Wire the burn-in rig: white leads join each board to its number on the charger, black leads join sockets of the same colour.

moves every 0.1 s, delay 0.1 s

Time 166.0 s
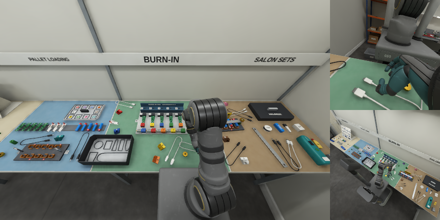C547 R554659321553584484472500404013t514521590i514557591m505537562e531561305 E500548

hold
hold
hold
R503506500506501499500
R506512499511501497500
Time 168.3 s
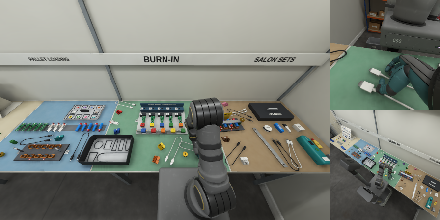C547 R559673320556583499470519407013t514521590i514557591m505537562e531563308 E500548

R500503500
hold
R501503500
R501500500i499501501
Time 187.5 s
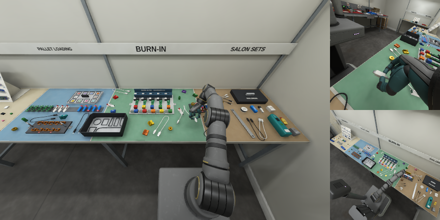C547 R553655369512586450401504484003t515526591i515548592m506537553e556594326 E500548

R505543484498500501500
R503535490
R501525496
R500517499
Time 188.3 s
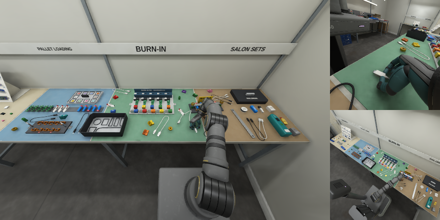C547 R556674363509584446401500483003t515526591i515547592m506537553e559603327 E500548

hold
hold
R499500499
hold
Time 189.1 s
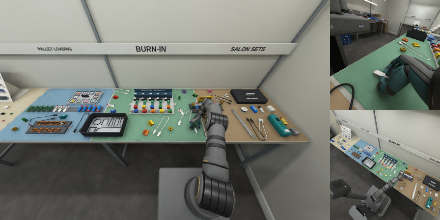C547 R556674362509584446401500483003t515526591i515547592m506537553e559603327 E500548

Rt501512494i503488493m500501499
Rt500504498i501496498m500501500
Rt500499500i500501500m500499500
Rt500498500m500499501
Rt500498500i500502500
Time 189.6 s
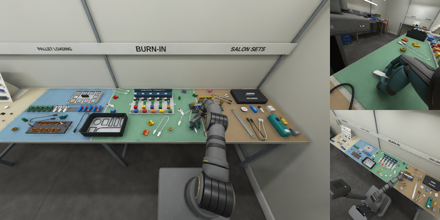C547 R556674363509584446401500483005t515525591i515548592m506537553e559603327 E500548

Rt500497500i500503500
Rt499494501i499508500m500500501
Rt499494500i499508500m500500505
Rt499496500
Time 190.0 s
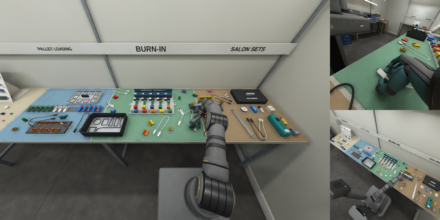C547 R556674363509584446401500483012t515521591i515554592m506537554e559603327 E500548

Rt499498499m500500505
Ri500502500m500500504
Rt500501500i500501499m500500503
Rt500502500m500500502
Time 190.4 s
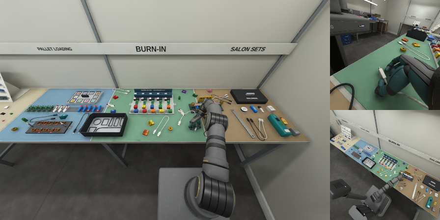C547 R556674363509584446401500483016t514518590i514558592m506536561e559603327 E500548

Rt500503500
hold
hold
hold
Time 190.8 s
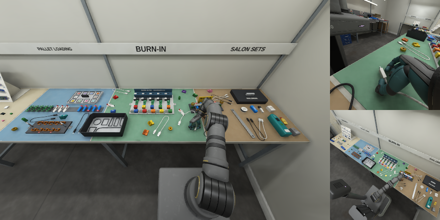C547 R556674363509584446401500483014t514520590i514558591m506536562e559603327 E500548

hold
R500491501
R500481503
R503474509500502500500
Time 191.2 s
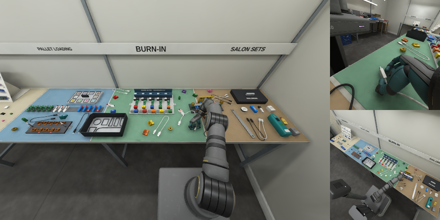C547 R556673363509584446401500483014t514521590i514558591m506536562e559602327 E500548

R505474515500506500500
R507480516500512500500
R507485514500517500500
R506489511500520500500
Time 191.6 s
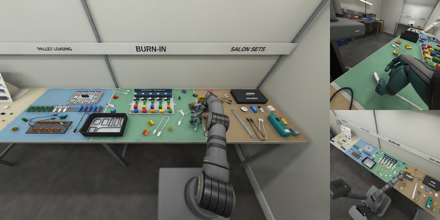C547 R557665367504584446400500492013t514521590i514558591m506536562e560602327 E500548

R505490511500521500500
R505491510500520500500
R505492509500518500500
R504494506500513500500
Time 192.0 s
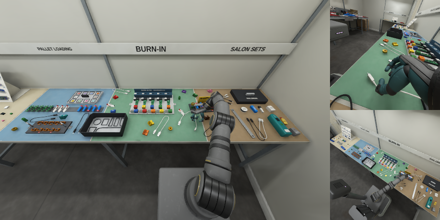C547 R558661371491584446401500517013t514521590i514558591m506536562e564600325 E500548

hold
R501499501500503500500
R500499500
hold
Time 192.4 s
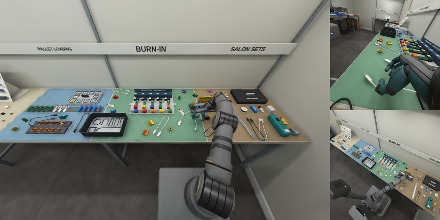C547 R559660373486584447403500526013t514521590i514558591m506536562e565598324 E500548

hold
R500500500
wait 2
R500505496501506501500
R499510491501512502500e503479493
R499513487501516502500
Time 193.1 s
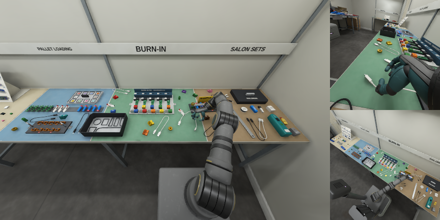C547 R559661372485584448404500527013t514521590i514558591m506536562e566597323 E500548

R500514486500517500500
R499517486500516499500
R498519485499513499500
R497520487
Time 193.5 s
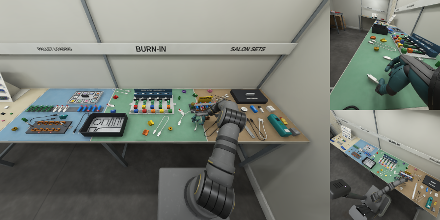C547 R558666368474584452411499546013t514521590i514558591m506536562e567588320 E500548

R498520490500503499500
R498516494
R498512496
R499507498
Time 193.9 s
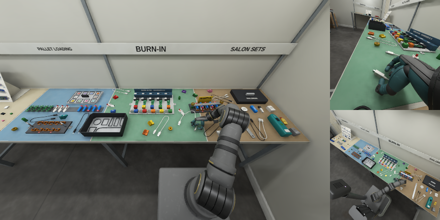C547 R557673364472584454415500552013t514521590i514558591m506536562e568587319 E500548

hold
hold
hold
R500500500499500500500t500504500i500496500
hold
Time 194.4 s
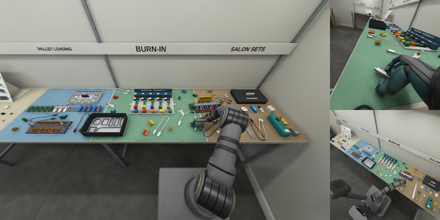C547 R557675364472584454415500552013t514521590i514558591m506536562e568587319 E500548

Ri500496500
Rt500503500i500496500
Ri501496500
Rt500502500i501496500
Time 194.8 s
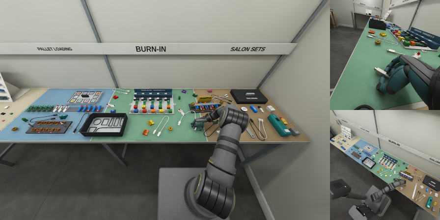C547 R557675364472584453415500552007t515525590i515553591m506536562e568588319 E500548

R500499501t500503500i501496500
Ri500496500
Rt500503500i500496500
R500498500t500503500i500496500
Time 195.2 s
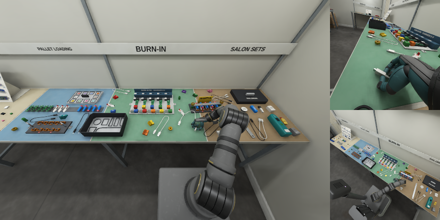C547 R557674364472584453415500552002t515528590i516548591m506536562e568588319 E500548

R500489500t500501499i500498499
R499477500t501507496i502493496m500500498
R496463504501499499500t502513493i503489492m500500497
R493452509502498498500t502514492i503488491
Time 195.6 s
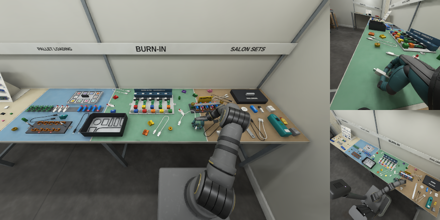C547 R557670364472584453415500552000t515529590i516546591m506537561e567586318 E500548

R488444515504495495500t502515492i503486491m500500497
R485440518507492492500
R482439520509490490500m500500497
R481439521509490489500
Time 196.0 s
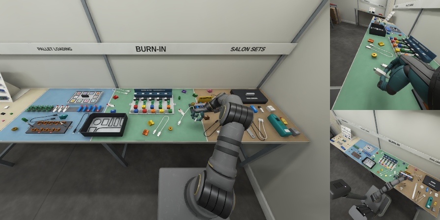C547 R553650369481588457411503546000t515529590i516546592m506537557e562576315 E500548

R481439521509490489500
R480439520509489489500m500500498
R480439519510489489500
R480439518510489489500
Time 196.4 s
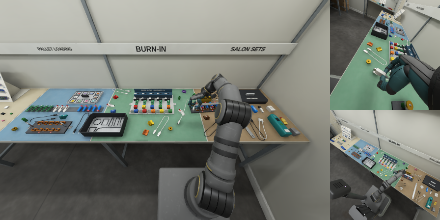C547 R546629377499594466407511535000t515529590i516546592m506537555e555568312 E500548

R480438514510490489500m500501498
R482437509509490489500
R492438499509489489500
R505440490509489489500
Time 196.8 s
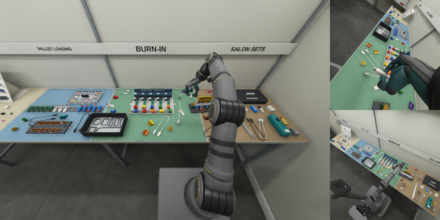C547 R540606382516596479405521525000t515529590i516546592m506538553e549566311 E500548

R523447483510489489500
R538456480510490489500
R551469481509490488500
R558478482509489488500
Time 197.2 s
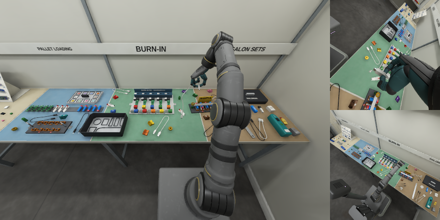C547 R549588377531595494406532516000t515529590i516546592m506538553e548562307 E500548

R560485481509489488500
R560488477510489488500
R559490473510490488500
R559491470509490488500
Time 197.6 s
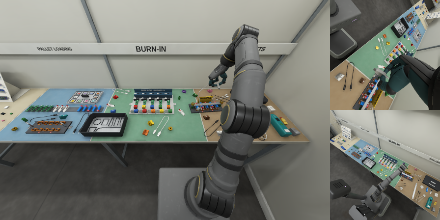C547 R571583370544589510410544508000t515529590i516546592m506538553e551556298 E500548

R558491470509490488500
R558491471509489488500
R555491471509490489500
R550492471508491490500
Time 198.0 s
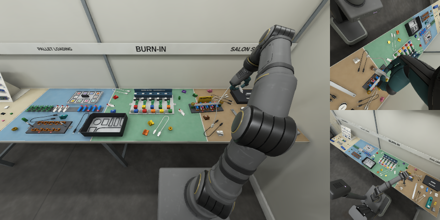C547 R592579360554580527417556502000t515529590i516546592m506538553e551551286 E500548

R541493475507492492500
R532495482505494493500
R519497490
R509499496501499498500
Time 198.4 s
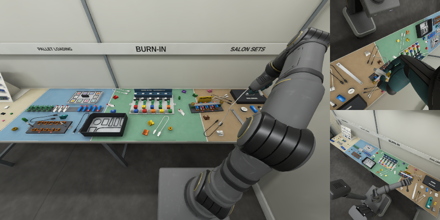C547 R606577352558572538423563500000t515529590i516546592m506538553e551549280 E500548

hold
hold
hold
hold
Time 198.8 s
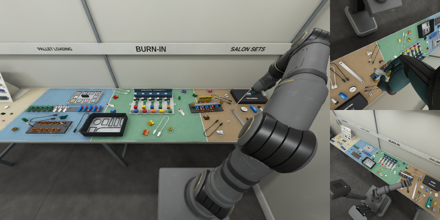C547 R607576351559571539423564500000t515529590i516546592m506538553e551549279 E500548

hold
R500500502
hold
hold
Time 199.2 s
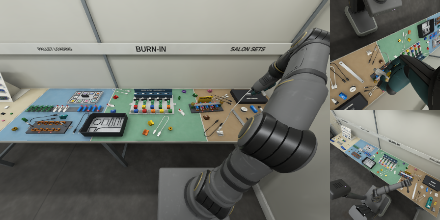C547 R607577351559571539423564500000t515529590i516546592m506538553e551549279 E500548

hold
hold
hold
hold
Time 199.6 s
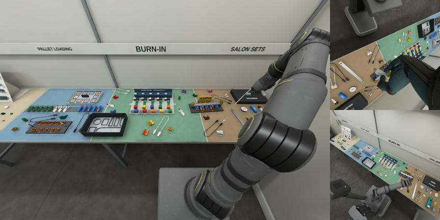C547 R607577352559571539423564500000t515529590i516546592m506538553e551549279 E500548

hold
hold
hold
hold
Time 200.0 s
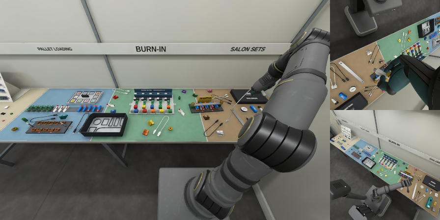C547 R607577352559571539423564500000t515529590i516546592m506538553e551549279 E500548

hold
hold
hold
hold
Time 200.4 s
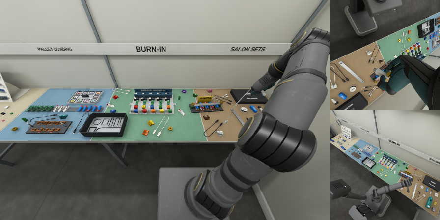C547 R607577352559571539423564500000t515529590i516546592m506538553e551549279 E500548

hold
hold
hold
hold
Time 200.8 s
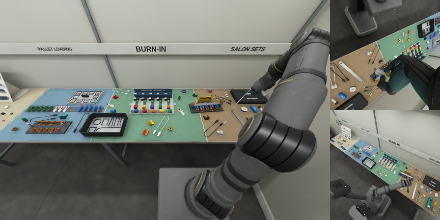C547 R607577352559571539423564500000t515529590i516546592m506538553e551549279 E500548

hold
hold
hold
hold
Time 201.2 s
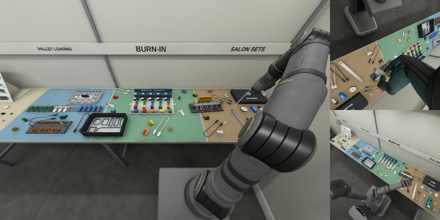C547 R607577352559571539423564500000t515529590i516546592m506538553e551549279 E500548

hold
Rt501515492i503485490
hold
hold
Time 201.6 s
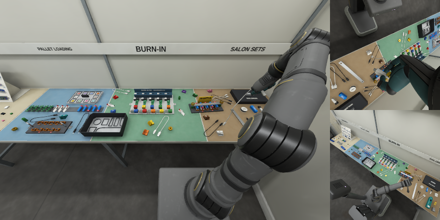C547 R607577352559571539423564500000t515529590i516546592m506538553e551549279 E500548

hold
hold
hold
hold
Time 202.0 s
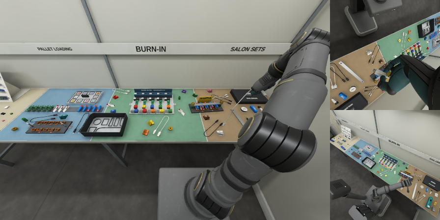C547 R607577352559571539423564500000t515529591i516546592m506538553e551549279 E500548

hold
hold
hold
hold
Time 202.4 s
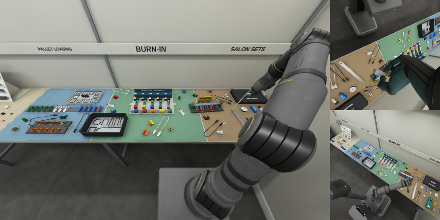C547 R607577352559571539423564500000t515529591i516546592m506538553e551549279 E500548

hold
B500502500
B501507500
B502514500
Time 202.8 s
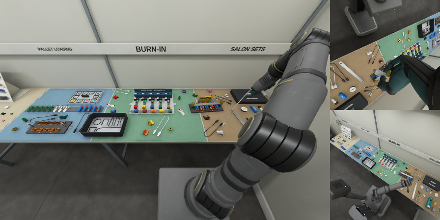C547 R607577352559571539423564500000t515529591i516546592m506538553e551549279 E500548

B502522500
B503530500
R498499500 B504537500
B505543501
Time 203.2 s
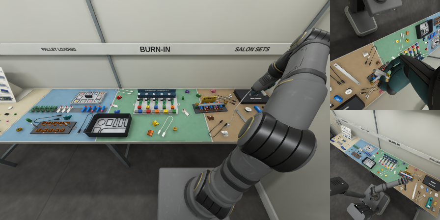C547 R607577352559571539423564500000t515529591i516546592m506538553e553549279 E500548

B505549501
B505555500
B506561500
B507565500
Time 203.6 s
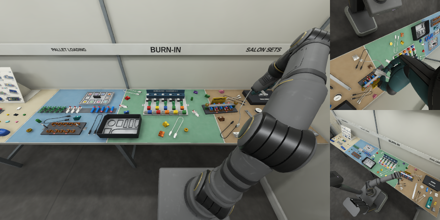C547 R607577352559571539423564500000t515529591i516546592m506538553e554549279 E500548

B507568501
B507571500
B508573500
B508574500
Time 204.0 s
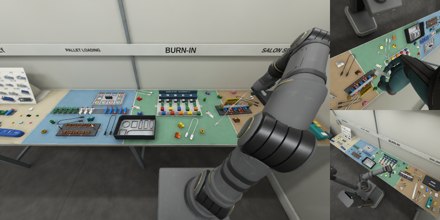C547 R607577352559571539423564500000t515529591i516546592m506538553e555549279 E500548

B508574501
B507574501
B507573501
B507571500
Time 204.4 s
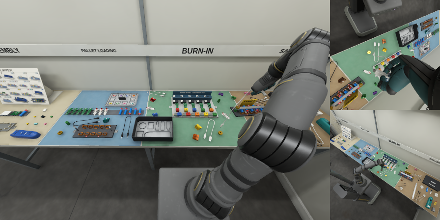C547 R607576352559571539423564500000t515529591i516546592m506538553e555549279 E500548

B507568500
B507564500
B506560501
B506555501
